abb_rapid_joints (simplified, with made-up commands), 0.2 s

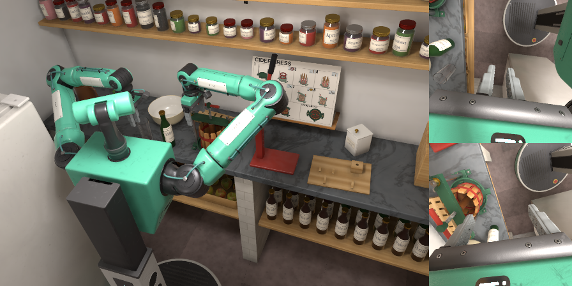R joints 125 36 -101 116 -61 88 -3, 455 -116 357, -1 0 -100, -98 19 1, 95. L joints 115 35 -72 130 127 -99 4, 318 102 400, 0 -2 -100, -99 14 0, 21. Torso joints 706. Base. Camera -681 -702 1341, 67 31 -67, 32 -94 -11
T_ROB_R: MoveAbsJ [124.8,36.3,-100.9,116.0,-60.5,87.6,-2.9], v10, fine, tool0;
T_ROB_R: g_MoveTo 94.8;
T_ROB_L: MoveAbsJ [114.9,34.9,-71.5,130.3,127.1,-98.8,4.1], v10, fine, tool0;
T_ROB_L: g_MoveTo 20.7;
Set_torso [706.0];
Set_base [0.0,0.0,0.0];

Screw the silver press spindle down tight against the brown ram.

Stop;
